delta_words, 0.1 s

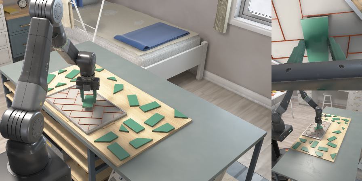R -208 910 1389, 0 100 0, 100 0 -4, 49. Base. Camera 970, 2 52 85, 100 -3 0

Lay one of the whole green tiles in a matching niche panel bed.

R down 3 tipaway 0 close 4
